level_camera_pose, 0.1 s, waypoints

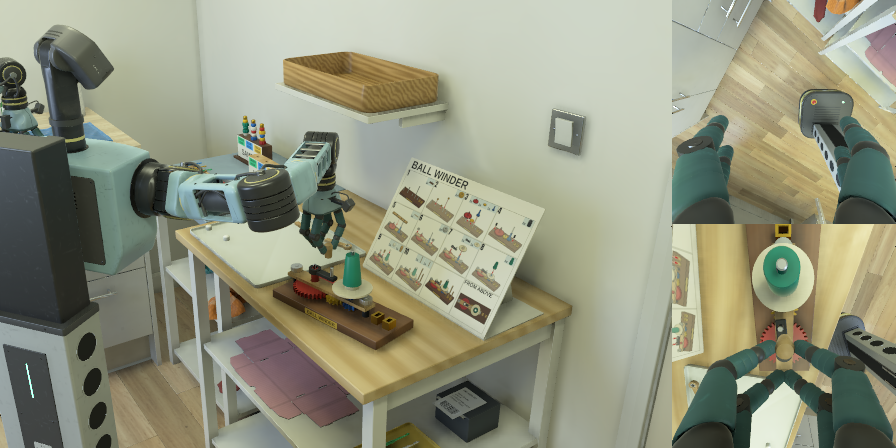R -28 664 1426, 1 100 0, -69 1 -72, 15, tips 19 -15 131, 19 17 131, -19 6 130, -19 -6 131. L -798 574 1744, 0 100 0, 94 0 -34, 112, tips 19 66 131, 19 -66 131, -19 -66 131, -19 66 131. Base. Camera 1620, 0 40 92, 100 0 0
R493666606501600500431501428015t500500500i500500500m500500500r500500500 L301643686500600500594500466112t500500500i500500500m500500500r500500500 B500500500

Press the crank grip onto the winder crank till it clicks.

R493666606501600500431501427000t500506498i500491497m500494497r500506497
